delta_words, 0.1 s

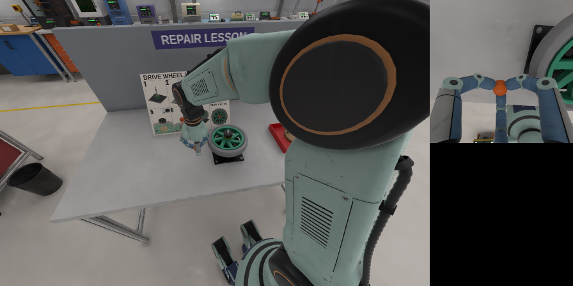R -73 462 373, 0 100 0, 96 0 -27, 18, tips 0 -19 131, 14 7 132, -14 7 132. Base. Camera 556, 0 75 66, 100 0 0

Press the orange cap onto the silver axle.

R right 42 up 35 away 21 tipaway 0 close 15t500506497i490495493m509495494
